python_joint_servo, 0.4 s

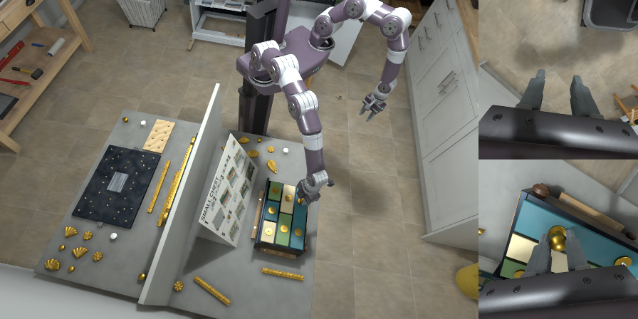R joints 16 70 16 53 -1 41 87, 555 -335 133, 0 -1 -100, 97 -22 0, 26. L joints 10 38 42 84 1 16 73, 422 254 151, 0 0 -100, -99 10 0, 41. Torso joints 934. Base. Camera 703 -849 1255, -37 32 -87, 61 79 3
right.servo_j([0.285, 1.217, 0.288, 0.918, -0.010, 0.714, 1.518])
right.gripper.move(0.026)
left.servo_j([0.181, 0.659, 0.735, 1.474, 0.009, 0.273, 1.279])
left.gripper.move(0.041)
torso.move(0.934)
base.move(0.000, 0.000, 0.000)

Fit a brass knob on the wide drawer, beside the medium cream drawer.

right.servo_j([0.290, 1.210, 0.298, 0.925, 0.008, 0.700, 2.416])
right.gripper.move(0.001)
left.servo_j([0.180, 0.659, 0.735, 1.474, 0.009, 0.274, 1.279])
